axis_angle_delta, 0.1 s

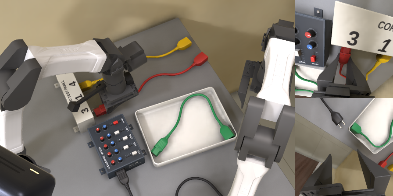R 400 -292 118, -1 2 -100, -3 100 2, 75. L 315 120 31, 3 -3 -100, 70 72 0, 25. Camera -198 -225 1120, 46 19 -87, 33 -94 -3

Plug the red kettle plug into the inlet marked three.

left position: -0.2 0.2 -0.1; rotation: 0.57 0.77 0.28 0.5; gripper: 1.5
